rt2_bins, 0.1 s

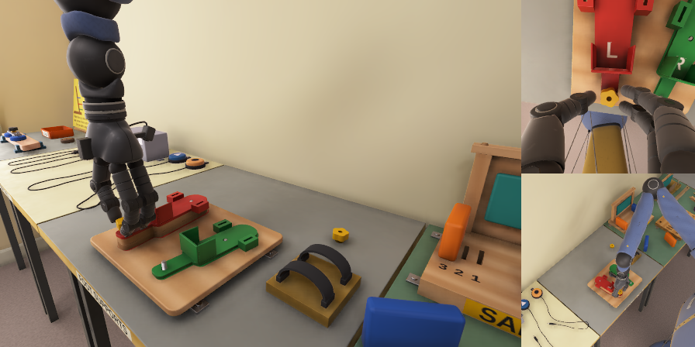R 551 -146 861, 0 0 -100, -23 -97 0, 40, tips 0 -32 177, 15 30 178, -15 30 178. Camera 204 -547 1112, 88 34 -34, 36 -93 0

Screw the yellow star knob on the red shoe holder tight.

0 128 128 128 128 128 128 188 128 128 128 128 128 128 128 128 128
